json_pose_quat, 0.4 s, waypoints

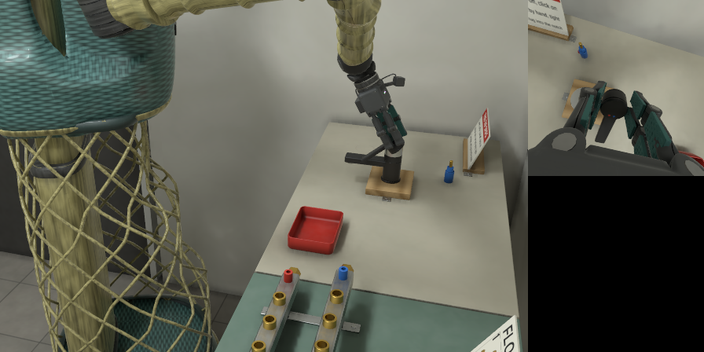R 743 -206 176, 45 -22 -86, -44 -90 0, 43. Base. Camera 203 -1614 842, 12 87 -47, 99 -14 0
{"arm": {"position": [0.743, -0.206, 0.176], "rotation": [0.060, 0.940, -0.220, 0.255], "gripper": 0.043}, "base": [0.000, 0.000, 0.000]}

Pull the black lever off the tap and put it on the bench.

{"arm": {"position": [0.712, -0.288, 0.087], "rotation": [0.072, 0.928, -0.265, 0.252], "gripper": 0.034}}
